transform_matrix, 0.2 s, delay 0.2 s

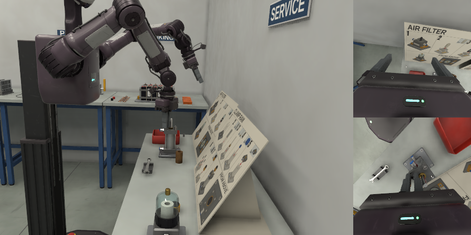R 452 -21 142, -1 0 -100, 56 83 0, 9. L 611 253 323, 45 2 -89, 4 -100 0, 110. Base. Camera 485 -1218 462, 1 97 -23, 100 0 4
right matrix: -0.830 0.558 -0.005 0.452 0.558 0.830 0.002 -0.021 0.005 -0.002 -1.000 0.142; gripper: 0.009
left matrix: 0.890 0.042 0.454 0.611 0.039 -0.999 0.016 0.253 0.454 0.004 -0.891 0.323; gripper: 0.110
base: 0.000 0.000 0.000

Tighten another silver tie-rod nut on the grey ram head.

right matrix: -0.529 0.849 -0.006 0.452 0.849 0.529 0.002 -0.020 0.004 -0.004 -1.000 0.141; gripper: 0.000
left matrix: 0.890 0.042 0.454 0.610 0.038 -0.999 0.017 0.253 0.454 0.002 -0.891 0.323
